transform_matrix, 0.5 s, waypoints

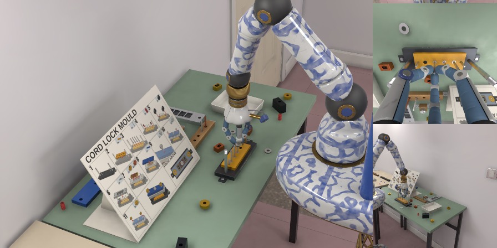R 404 -46 74, 1 0 -100, 49 87 1, 7, tips 0 -12 146, 9 5 147, -11 6 147. Base. Camera -198 1341 1209, 41 -71 -57, -88 -46 -5
matrix: -0.869 0.494 0.010 0.404 0.494 0.869 0.003 -0.046 -0.007 0.007 -1.000 0.074; gripper: 0.007; thumb: 0.000 -0.012 0.146; index: 0.009 0.005 0.147; middle: -0.011 0.006 0.147
base: 0.000 0.000 0.000

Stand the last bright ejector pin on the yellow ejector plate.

matrix: -0.869 0.494 0.009 0.404 0.494 0.869 0.007 -0.046 -0.004 0.010 -1.000 0.074; gripper: 0.017; thumb: 0.000 -0.017 0.146; index: 0.014 0.009 0.147; middle: -0.014 0.009 0.147
